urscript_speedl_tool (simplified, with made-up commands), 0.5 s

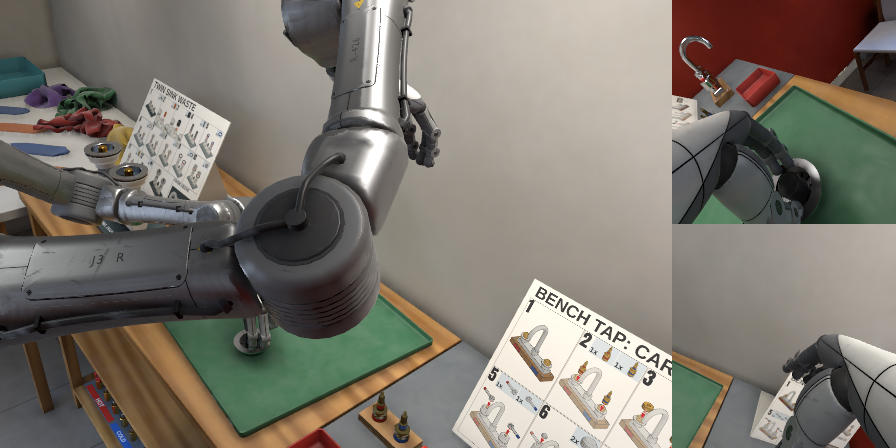R 80 353 769, 0 100 0, 89 0 47, 104, tips 9 -10 133, 25 112 135, 7 113 135, -11 113 131. L -125 805 910, -1 100 0, -41 0 91, 38, tips 14 -23 134, 25 -78 135, 7 -78 135, -11 -44 71. Base. Camera 843, 3 51 86, 100 -5 0

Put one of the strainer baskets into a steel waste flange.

right: speedl(in_tool([-0.001, 0.000, 0.000, 0.00, 0.00, 0.00]), a=5)
right: rq_move(0)
right: set_thumb([0.000, 0.000, 0.000])
right: set_index([0.000, 0.000, 0.000])
right: set_middle([0.000, 0.000, 0.000])
right: set_ring([0.000, 0.000, 0.000])
left: speedl(in_tool([0.000, 0.000, 0.000, 0.00, 0.00, 0.00]), a=5)
left: rq_move(195)
left: set_thumb([0.003, -0.014, 0.000])
left: set_index([0.000, 0.017, 0.000])
left: set_middle([0.000, 0.020, -0.002])
left: set_ring([0.000, 0.000, 0.000])
set_base([0.000, 0.000, 0.000])
